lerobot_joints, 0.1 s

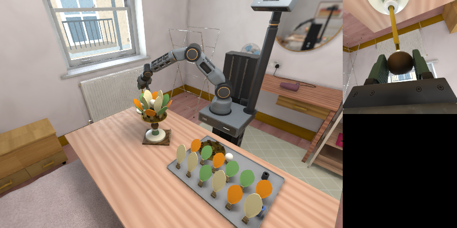R joints 60 37 82 -34 38 -113, 329 -561 1038, -8 -56 -83, 97 -22 6, 50. Torso joints 533. Base. Camera 1068 467 1573, -61 -58 -54, -69 73 -1
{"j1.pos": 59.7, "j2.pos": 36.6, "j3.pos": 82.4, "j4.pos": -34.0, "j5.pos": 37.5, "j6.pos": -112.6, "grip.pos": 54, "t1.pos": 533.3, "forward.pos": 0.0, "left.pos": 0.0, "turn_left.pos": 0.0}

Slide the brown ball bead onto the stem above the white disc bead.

{"j1.pos": 60.5, "j2.pos": 38.3, "j3.pos": 81.2, "j4.pos": -34.6, "j5.pos": 36.0, "j6.pos": -112.6, "grip.pos": 48, "t1.pos": 533.3, "forward.pos": -0.2, "left.pos": 0.0, "turn_left.pos": 0.0}
